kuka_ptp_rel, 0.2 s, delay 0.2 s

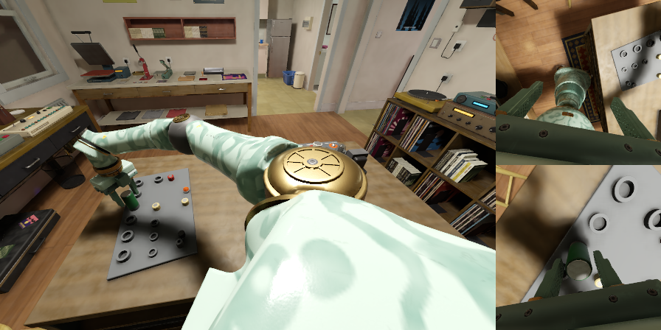R joints 86 34 -95 49 -116 93 -8, 599 -344 70, 0 0 -100, -10 -100 0, 48. L joints 135 10 -104 87 164 -107 104, 409 13 376, 0 0 -100, 0 -100 0, 110. Torso joints 379. Base. Head -72 39. Camera 74 -73 549, 24 -74 -63, -95 -31 0

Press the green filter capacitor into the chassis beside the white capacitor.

R: PTP_REL {A1 -0.08, A2 -0.25, A3 0.01, A4 -0.49, A5 0.03, A6 -0.07, A7 -0.16}
R: GRIP(8.3)
